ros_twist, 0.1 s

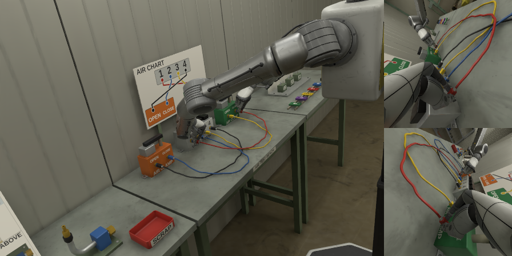R 756 -337 61, 41 4 -91, -2 100 4, 2, tips 16 37 134, 17 61 135, 7 49 68, -11 47 60. L 751 85 61, 41 -2 -91, -2 100 -3, 1, tips 17 -39 134, 17 -63 135, 7 -49 68, -11 -46 60. Base. Camera -227 1085 720, 65 -65 -39, -75 -64 -16

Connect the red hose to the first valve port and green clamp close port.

right_twist: {linear: {x: 0.000, y: 0.000, z: 0.000}, angular: {x: 0.00, y: 0.00, z: 0.00}}
right_gripper: {position: 0.000}
right_thumb: {thumb_x: 0.000, thumb_y: 0.000, thumb_z: 0.000}
right_index: {index_x: 0.000, index_y: 0.000, index_z: 0.000}
right_middle: {middle_x: 0.000, middle_y: 0.000, middle_z: 0.000}
right_ring: {ring_x: 0.000, ring_y: 0.000, ring_z: 0.000}
left_twist: {linear: {x: 0.000, y: 0.000, z: 0.000}, angular: {x: 0.00, y: 0.00, z: 0.00}}
left_gripper: {position: 0.000}
left_thumb: {thumb_x: 0.000, thumb_y: 0.000, thumb_z: 0.000}
left_index: {index_x: 0.000, index_y: 0.000, index_z: 0.000}
left_middle: {middle_x: 0.000, middle_y: 0.000, middle_z: 0.000}
left_ring: {ring_x: 0.000, ring_y: 0.000, ring_z: 0.000}
cmd_vel: {linear: {x: 0.000, y: 0.000}, angular: {z: 0.00}}
